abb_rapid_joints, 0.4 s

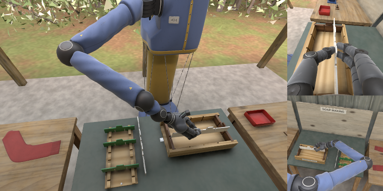R joints 70 51 -91 104 -33 15 144, 745 -52 955, 7 81 -58, 100 -5 4, 0, tips 0 -9 176, 15 12 177, -15 12 177. Torso joints 803. Base. Camera 1087 -395 1605, -69 11 -71, 14 99 2
MoveAbsJ [70.5,50.6,-90.9,104.5,-32.5,15.1,143.6], vmax, fine, tool0;
g_MoveTo 0.0;
Set_thumb [0.0,-9.0,175.8];
Set_index [15.2,11.8,177.5];
Set_middle [-15.2,11.8,177.1];
Set_torso [802.8];
Set_base [0.0,0.0,0.0];

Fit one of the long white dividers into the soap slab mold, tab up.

MoveAbsJ [69.8,50.2,-91.0,104.0,-32.1,14.8,143.0], vmax, fine, tool0;
Set_thumb [0.0,7.4,167.2];
Set_index [15.2,-1.3,172.2];
Set_middle [-15.2,-1.0,171.9];
Set_base [0.0,-0.1,0.0];
